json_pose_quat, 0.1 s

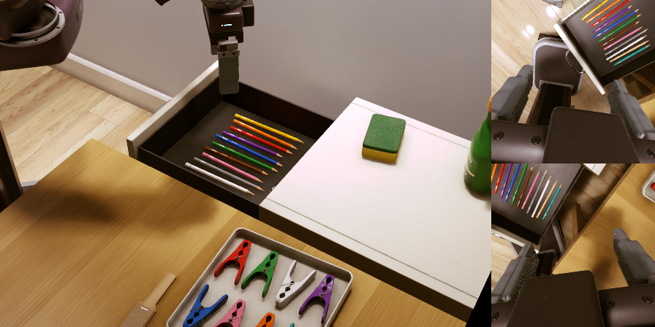R 371 -377 373, 0 0 -100, -3 -100 0, 94. L 410 -47 385, 0 0 -100, 0 -100 0, 94. Camera 235 -1323 1079, 13 71 -69, 98 -19 -1
{"right": {"position": [0.371, -0.377, 0.373], "rotation": [0.001, -1.000, 0.014, 0.002], "gripper": 0.094}, "left": {"position": [0.410, -0.047, 0.385], "rotation": [0.001, -1.000, 0.000, 0.001], "gripper": 0.094}}

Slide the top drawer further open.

{"right": {"position": [0.369, -0.346, 0.346], "rotation": [-0.002, -0.998, 0.057, -0.001], "gripper": 0.058}, "left": {"position": [0.411, -0.014, 0.385], "rotation": [0.001, -1.000, 0.000, 0.000]}}
